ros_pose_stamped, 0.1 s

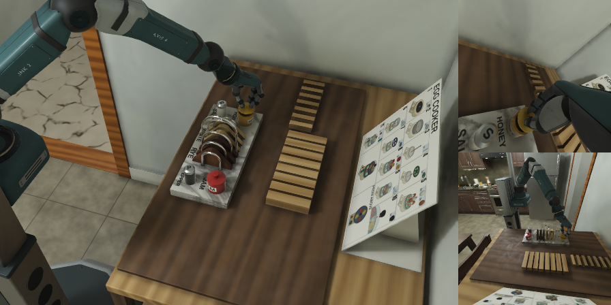R 516 -505 107, 0 0 -100, 65 -76 0, 9, tips 15 36 124, 21 59 125, 5 60 125. Base. Camera -528 -807 1066, 64 22 -73, 32 -95 0
pose: {position: {x: 0.5165, y: -0.5046, z: 0.1071}, orientation: {x: -0.938, y: -0.348, z: -0.001, w: 0.001}}
gripper: {position: 0.0086}
thumb: {thumb_x: 0.0152, thumb_y: 0.0358, thumb_z: 0.1245}
index: {index_x: 0.0212, index_y: 0.0590, index_z: 0.1255}
middle: {middle_x: 0.0045, middle_y: 0.0599, middle_z: 0.1253}
base: {forward: 0.0000, left: 0.0000, turn_left: 0.000}

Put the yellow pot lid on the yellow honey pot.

pose: {position: {x: 0.5143, y: -0.5013, z: 0.1050}, orientation: {x: -0.938, y: -0.348, z: -0.001, w: 0.000}}
gripper: {position: 0.0000}
thumb: {thumb_x: 0.0162, thumb_y: 0.0398, thumb_z: 0.1235}
index: {index_x: 0.0204, index_y: 0.0562, index_z: 0.1244}
middle: {middle_x: 0.0041, middle_y: 0.0575, middle_z: 0.1245}
